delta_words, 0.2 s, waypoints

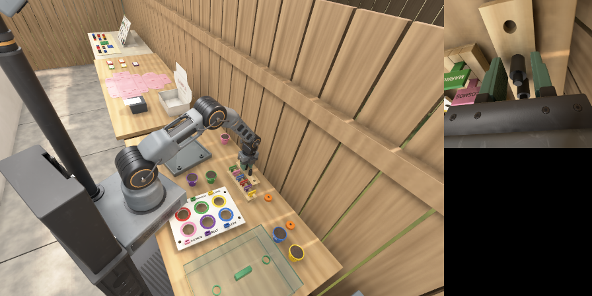R 184 847 794, 0 100 0, 90 0 44, 34. Base. Camera 1691, 4 67 74, 100 -6 0

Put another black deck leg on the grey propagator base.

R right 0 close 20 B500500500
